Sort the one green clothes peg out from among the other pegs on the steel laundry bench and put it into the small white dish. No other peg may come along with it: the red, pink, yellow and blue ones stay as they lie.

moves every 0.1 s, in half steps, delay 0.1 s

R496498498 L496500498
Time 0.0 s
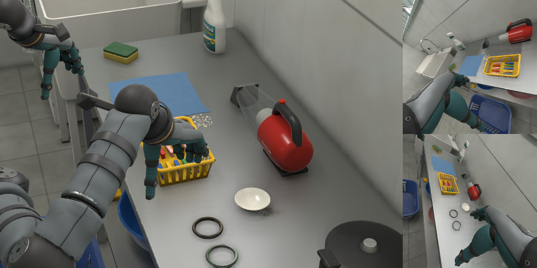C534 R483677475500600500545500589096t515488623i521606624m504606625r487607622l472604602e447654398 L425680559500600500455500411096t515512623i521394624m504394625r487393622l472396602e348643555

Rm500498500
Ri498500500m500481499r500489501l500498501
Ri496500500m500456485r500458494l502476507
Ri495500500m502445462r502436467l506446496
Rm502458456r503449447l507439468
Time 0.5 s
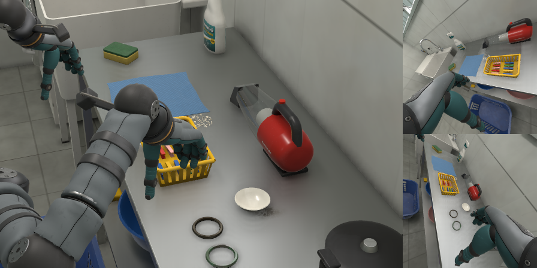C534 R483677475500600500545500589081t515488623i517606624m504562610r488563614l474578609e447654398 L424681559500600500455500411096t515512623i521394624m504394625r487393622l472396602e348643555

Ri498500500m502482468r502476456l505460455
R498500500l501489465
Rm500499494l500501483
Rm500500496r500500498l500501494
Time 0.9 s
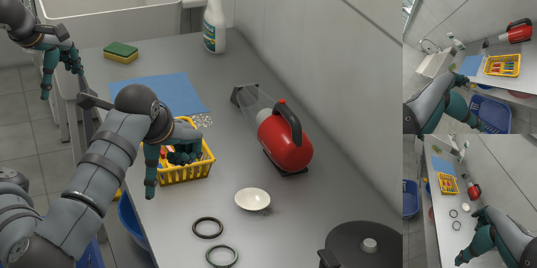C534 R483678475500600500545500589072t515488623i516605624m506544578r490539570l478539563e447654398 L424681559500600500455500411096t515512623i521394624m504394625r487393622l472396602e348643555

Rr500501496l501500497e508508501
Re516520502
Rr500500498e522526504
R497502508500498498500t500504501i500496501r500500499e527522509
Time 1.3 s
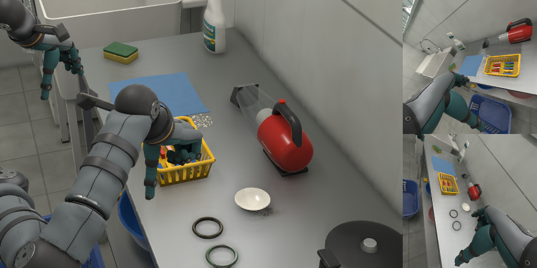C534 R483678475500600500545500589072t515488623i516605624m506544575r490540567l479539560e450658399 L424680559500600500455500411096t515512623i521394624m504394625r487393622l472396602e348643555

R497510530500494498500t500510501i500491501
R499518556500488496500t500511501i500489501
R502528580497482494500t500513500i500487500
R501534594499480492500t500504501i500495501l500500499 L498498500
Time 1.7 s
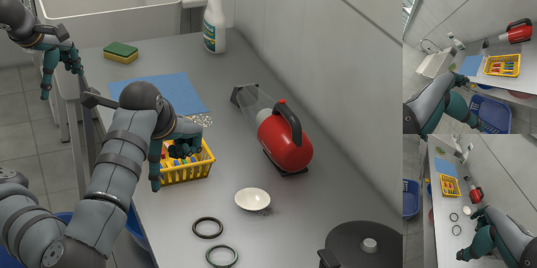C534 R484682487503600499537500593054t515500624i516593625m506544575r490540566l479539560e460659406 L424681559500600500455500411096t515512623i521394624m504394625r487393622l472396602e348643555

R501538600499478492500t500518500i500481500m500500498r500500498l500500498
R499538599499478492500t500504500i500497500m500499500r500500499l500500499
R501538594501478492500t500514499i500487499m500500499r500500499
R501540592501480492500t500496500i500506500m500500501r500500501l500500501
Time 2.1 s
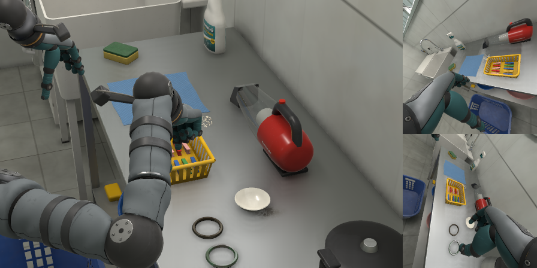C534 R485690509508600499521499598037t515511625i515582626m506543574r490540565l479539559e477670425 L425680559500600500455500411096t515512623i521394624m504394625r487393622l472396602e348643555

R501542592499480492500t500496500
R499544595499478492500
R499546597499478492500
R499546595499478490500
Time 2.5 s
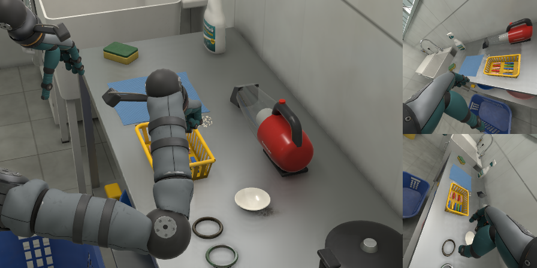C534 R486701531513599499505500600043t515507625i515586626m506544574r490540566l478539560e482687451 L425680559500600500455500411096t515512623i521394624m504394625r487393622l472396602e348643555

R501548592501478490500
R501550592501478492500
R501552590499478492500
R503552590501478492500
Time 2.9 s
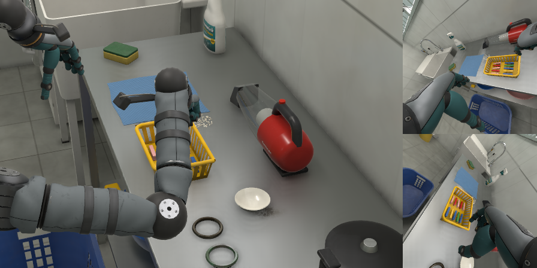C534 R487712552519598501488501599043t515507625i515586626m506544574r490540566l478539560e479693469 L425680559500600500455500411096t515512623i521394624m504394625r487393622l472396602e348643555

R503554590501478492500
R502554584501478490500
R501550572501480492500
R501542556501486494500
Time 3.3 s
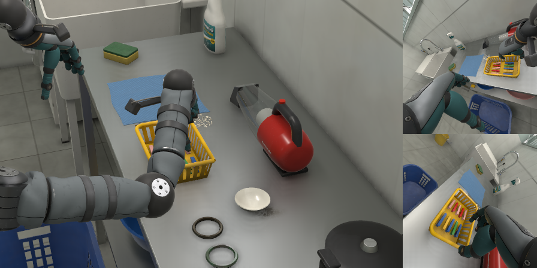C534 R488724571523597503472503596043t515507625i515586626m506544574r490540566l478539560e473695485 L425680559500600500455500411096t515512623i521394624m504394625r487393622l472396602e348643555

R502530538501490494500
R500520522502492496500
R499508508
hold
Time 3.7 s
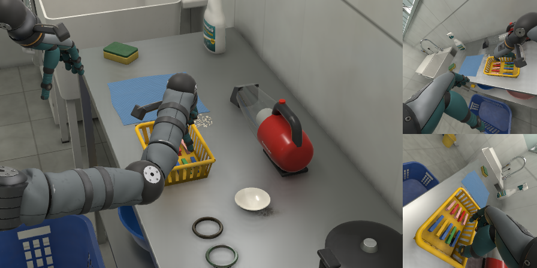C534 R488729577525597505467504594043t515507625i515586626m506544574r490540566l478539560e469695490 L425680559500600500455500411096t515512623i521394624m504394625r487393622l472396602e349643554

hold
hold
R498498498
R496496496
hold
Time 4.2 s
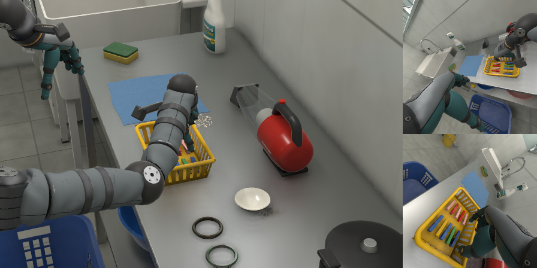C534 R488729577525597505467504594043t515507625i515586626m506544574r490540566l478539560e470695490 L425680559500600500455500411096t515512623i521394624m504394625r487393622l472396602e349643555

hold
R497512494
R497528492
R497540494
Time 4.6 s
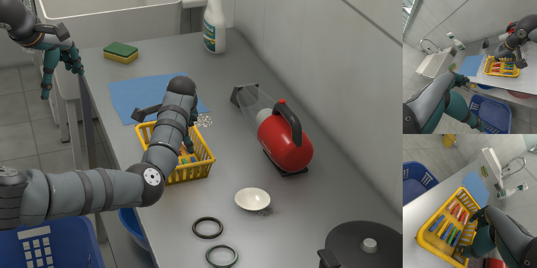C534 R488732576525597505467504594043t515507625i515586626m506544574r490540566l478539560e470697489 L425680559500600500455500411096t515512623i521394624m504394625r487393622l472396602e349643555

R498546496
R496548498
R496542498
R496530498
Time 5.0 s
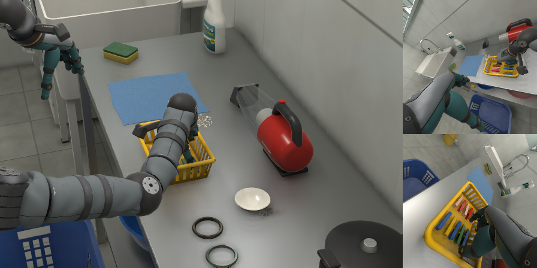C534 R488743576525597505467504594043t515507625i515586626m506544574r490540566l478539560e468701488 L425680559500600500455500411096t515512623i521394624m504394625r487393622l472396602e349643555

R496520498
R496512498
R498506498
hold
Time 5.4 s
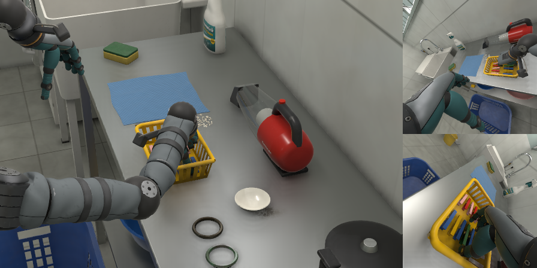C534 R488746576525597505467504594043t515507625i515586626m506544574r490540566l478539560e467702488 L425680559500600500455500411096t515512623i521394624m504394625r487393622l472396602e349643555

hold
Rt500502500i500499500
Rt500508500i500493500
Rt500511500i500489500
Rt500510500i500490500
Rt500502500i500498500m500500499r500500499
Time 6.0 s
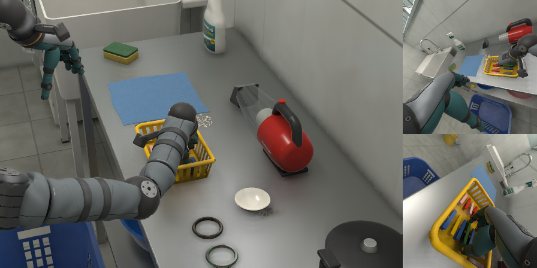C534 R488746576525597505467504594034t515513625i515581626m506544574r490540566l478539560e467702488 L425680559500600500455500411096t515512623i521394624m504394625r487393622l472396602e349643555

Rt500506499i500494499m500500497r500500497l501500497
hold
Rt501509499i501491499m500500497r500500497
Rt501510499i501491499m500500497r500500497l501501497
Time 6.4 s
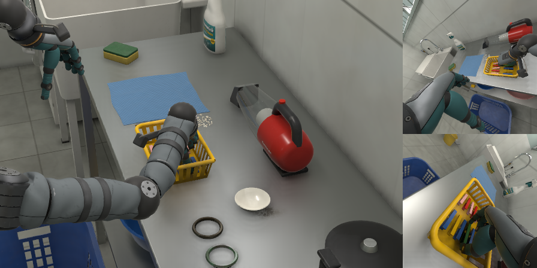C534 R488746576525597505467504594034t515513624i515580625m506544572r490540563l479539557e467702488 L425680559500600500455500411096t515512623i521394624m504394625r487393622l472396602e349643555

Rm500500497
Rm500500497r500500497
Rm500500497r500501497l500500498
R496488498
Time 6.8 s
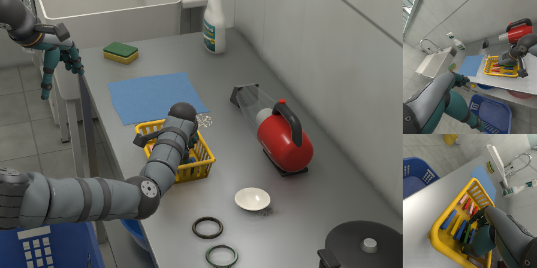C534 R488746576525597505467504594034t515514624i515580625m506544568r490540560l479540554e467702488 L425680559500600500455500411096t515512623i521394624m504394625r487393622l472396602e349643555

R496474498m501500497r500501497l500500498
R496456498
R496444496m500500497r500501498l500501498
R498434496
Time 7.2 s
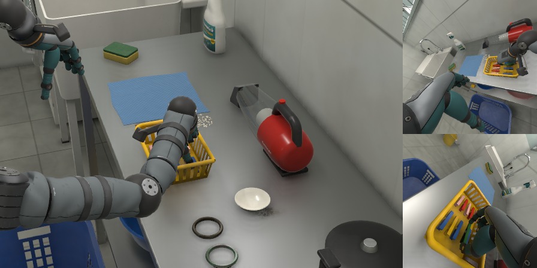C534 R488739576526597505467503594034t515514624i515580625m507544565r490541557l479540552e469699488 L425680559500600500455500411096t515512623i521394624m504394625r487393622l472396602e349643555

R501428494500502500500
R518430480500508500500m500501499r499502499l500501500
R537440462502514500500e524472478
R555460443502518500500
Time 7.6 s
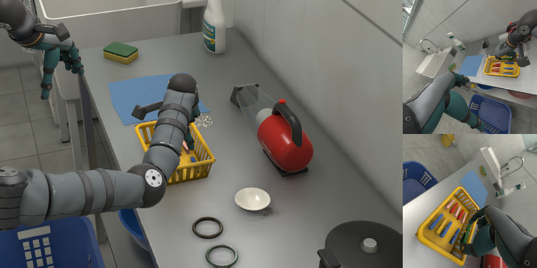C534 R491725573526596505471503596034t515514624i515580625m506545563r490542556l478542551e473693486 L425680559500600500455500411096t515512623i521394624m504394625r487393622l472396602e349643555

R568478431502518502500
R574494429502518502500
R576502429500520500500
R574512429500520500500
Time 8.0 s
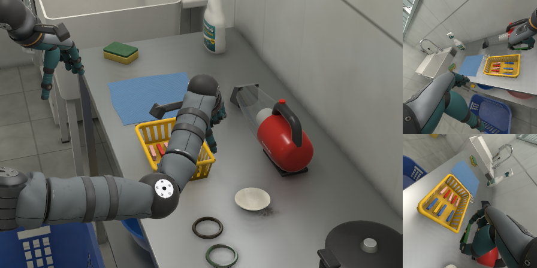C534 R507721558526597503485501599034t515514624i515580625m506545563r490543556l478542551e478693474 L425680558500600500455500411096t515512623i521394624m504394625r487393622l472396602e349643555

R570520431502518500500
R559528440502516500500
R546532453500514500500
R529530469500510498500
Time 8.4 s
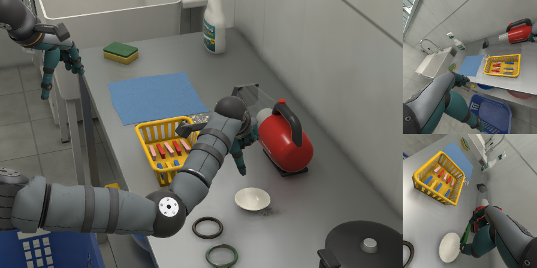C534 R522726544525597500498500600034t515514624i515580625m506545563r490543556l478542551e480694465 L425680559500600500455500411096t515512623i521394624m504394625r487393622l472396602e348643555

R514524483500508498500
R503512492
hold
hold
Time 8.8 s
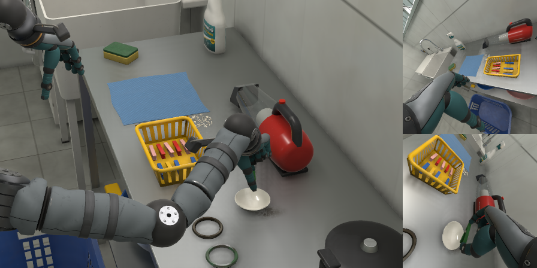C534 R526730541526597499503500600034t515514624i515580625m506545563r490543556l478542551e480695463 L425680559500600500455500411096t515512623i521394624m504394625r487393622l472396602e348643555

hold
R496516496502500500500
R496532496
R495538494
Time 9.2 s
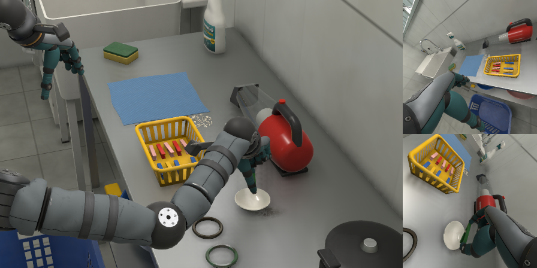C534 R526734541526597500503500600034t515514624i515580625m506545563r490543556l478542551e479697462 L425680559500600500455500411096t515512623i521394624m504394625r487393622l472396602e348643555

R496536496
R496528498
R496520498
R496512498
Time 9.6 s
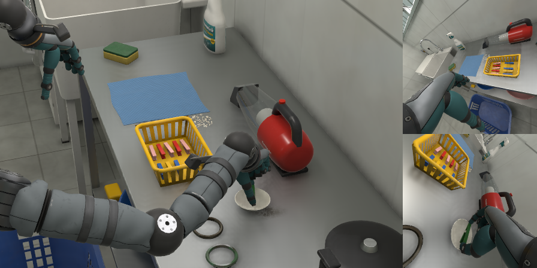C534 R526741540526597500503499600034t515514624i515580625m506545563r490543556l478542551e479699461 L425680559500600500455500411096t515512623i521394624m504394625r487393622l472396602e348643555

R496506498
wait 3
Rt500505500i500495500
Rt499500500i500499500
Rt500499500i500501500
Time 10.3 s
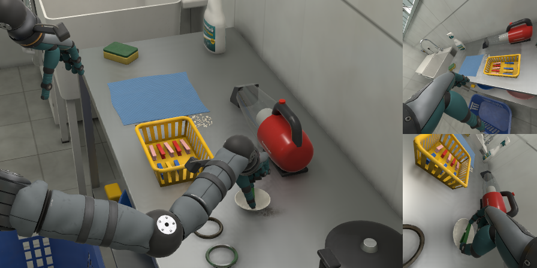C534 R525742540526597500503500600035t515513624i515580625m506545563r490543556l478542551e478699461 L425680559500600500455500411096t515512623i521394624m504394625r487393622l472396602e348643555

Rt500498500i500502500
Rt500498500i500502500
Rt500497500i500503500
Rt500496500i500503500m500499502r500499502l500499501
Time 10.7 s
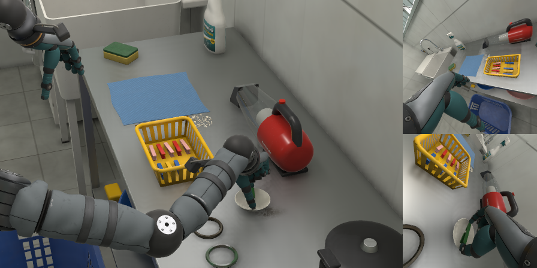C534 R525742540526597500503500600038t515511624i515583625m506545563r490543556l478542551e478699461 L425680559500600500455500411096t515512623i521394624m504394625r487393622l472396602e348643555

Rm500499506r500498504l501498503
Rr500499503l501498506
Ri500501500m500500506r500499506l500500504
R496492498t500495500i500506500m500500506l500500502
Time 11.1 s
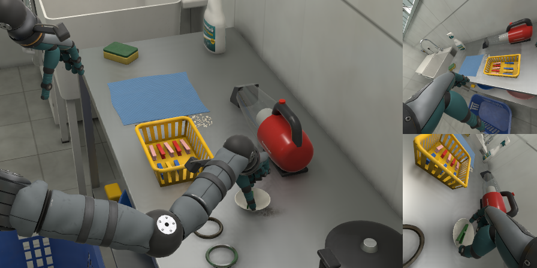C534 R526742540526597500503500600042t515507625i515585625m506544568r490541560l479540555e478699461 L425680559500600500455500411096t515512623i521394624m504394625r487393622l472396602e348643555

R496478496t500490500i500511500r500499505l500500502
R494460497t500488500i500513500m500500503
R489444495
R481428490i500503500m500500501r500500501l501500501
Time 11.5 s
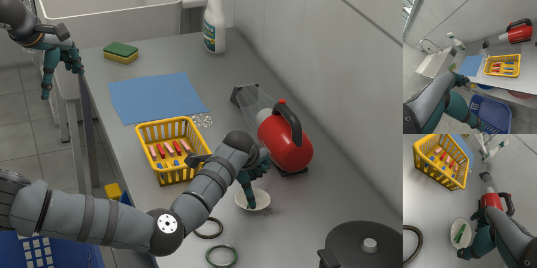C534 R525736540526597500503500600059t515497625i515598626m506544574r490540565l478540558e479697460 L425680559500600500455500411096t515512623i521394624m504394625r487393622l472396602e348643555

R468416485
R458414478e510470477
R447420473l500499501e509468471
R445436473
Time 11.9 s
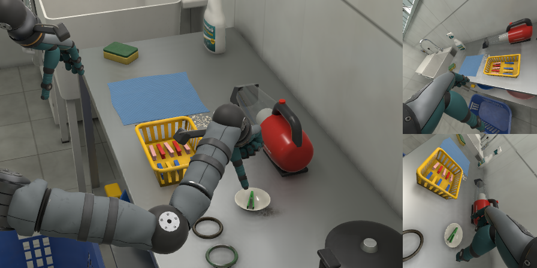C534 R518718536526596500503499600062t515494625i515599626m506544574r490540566l479540559e482690454 L425680559500600500455500411096t515512623i521394624m504394625r487393622l472396602e348643555

R454454478
R468474485
R485488493
hold
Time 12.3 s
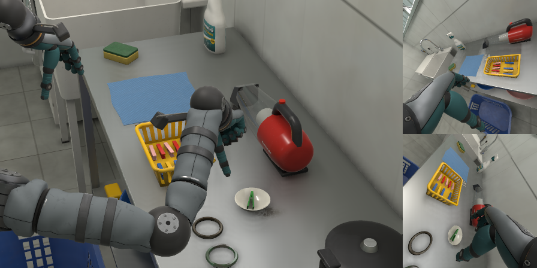C534 R510709532526596500503499600062t515494625i515599626m506544574r490540566l478539559e482688450 L425680559500600500455500411096t515512623i521394624m504394625r487393622l472396602e348643555

hold
R496500498
hold
hold
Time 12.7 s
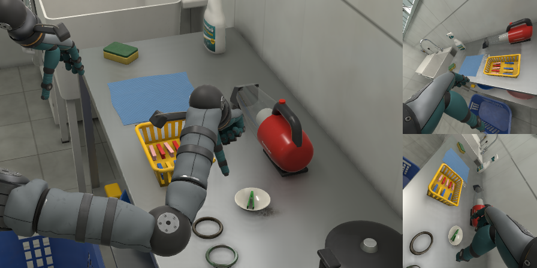C534 R510709532526597500503500600062t515494625i515599626m506544574r490540566l478539559e482688450 L425680559500600500455500411096t515512623i521394624m504394625r487393622l472396602e348643555

hold
hold
hold
hold
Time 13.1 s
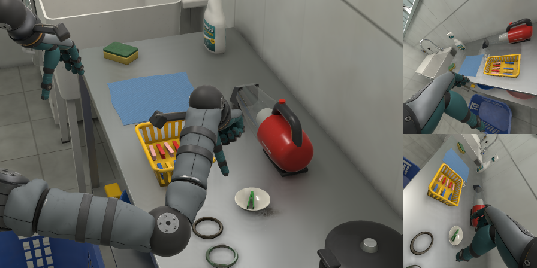C534 R510709532526597500503500600062t515494625i515599626m506544574r490540566l478539559e482688450 L425680559500600500455500411096t515512623i521394624m504394625r487393622l472396602e348643555

hold
hold
hold
hold
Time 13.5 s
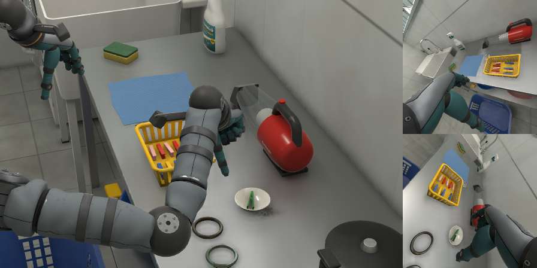C534 R510709532526597500503500600062t515494625i515599626m506544574r490540566l478539559e482688450 L425680559500600500455500411096t515512623i521394624m504394625r487393622l472396602e348643555

done
